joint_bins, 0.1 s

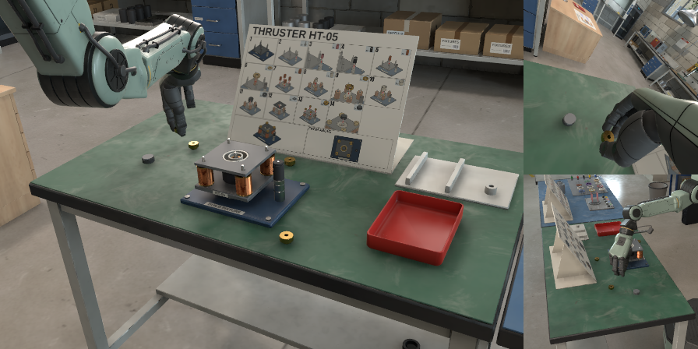R joints -30 22 68 21 -59 -40, 578 378 85, 3 -3 -100, 44 90 -1, 17, tips 19 37 149, 31 73 150, 8 73 150, -14 51 67. Torso joints 824. Base. Camera -84 -589 565, 61 64 -47, 71 -71 -5

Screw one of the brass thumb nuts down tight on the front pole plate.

136 132 124 141 113 98 5 128 128 128 128 128 128 128 128 128 128 128 128 128 128 128 128
